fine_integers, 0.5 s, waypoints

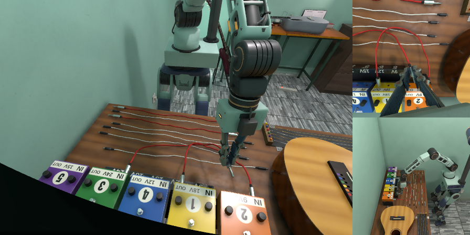R 630 155 135, 14 3 -99, -22 98 -1, 13. Base. Camera 908 25 545, -72 -6 -69, -9 100 1
62986,15506,13532,-3257,29776,144,1254,0,0,0

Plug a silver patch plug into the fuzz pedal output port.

65245,15092,10762,1303,29897,-122,0,-3,-2,0
